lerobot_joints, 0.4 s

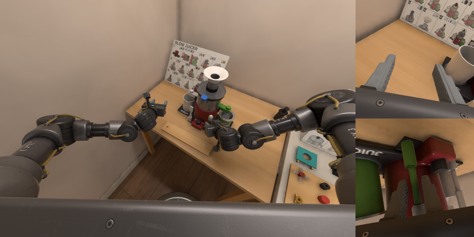R joints 77 35 -130 120 15 -70 -79, 532 -167 79, 78 15 -61, -19 98 0, 23. L joints 57 31 -98 108 36 -65 -122, 627 111 147, 91 -15 -40, -16 -99 1, 60. Torso joints 762. Base. Head 1 53. Camera 124 1 669, 60 1 -80, 2 -100 0
{"right_j1.pos": 77.0, "right_j2.pos": 34.9, "right_j3.pos": -130.1, "right_j4.pos": 119.9, "right_j5.pos": 14.9, "right_j6.pos": -70.0, "right_j7.pos": -79.3, "right_grip.pos": 21, "left_j1.pos": 57.3, "left_j2.pos": 30.7, "left_j3.pos": -98.2, "left_j4.pos": 108.0, "left_j5.pos": 35.9, "left_j6.pos": -65.5, "left_j7.pos": -121.7, "left_grip.pos": 54, "t1.pos": 762.1, "forward.pos": 0.0, "left.pos": 0.0, "turn_left.pos": 0.0, "pan.pos": 1.1, "tilt.pos": 53.3}

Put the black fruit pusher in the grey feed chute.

{"right_j1.pos": 77.1, "right_j2.pos": 35.1, "right_j3.pos": -130.8, "right_j4.pos": 120.8, "right_j5.pos": 16.7, "right_j6.pos": -70.6, "right_j7.pos": -80.6, "right_grip.pos": 21, "left_j1.pos": 57.3, "left_j2.pos": 30.7, "left_j3.pos": -98.2, "left_j4.pos": 108.0, "left_j5.pos": 36.0, "left_j6.pos": -65.5, "left_j7.pos": -121.7, "left_grip.pos": 54, "t1.pos": 762.0, "forward.pos": 0.0, "left.pos": 0.0, "turn_left.pos": 0.0, "pan.pos": 1.1, "tilt.pos": 53.3}
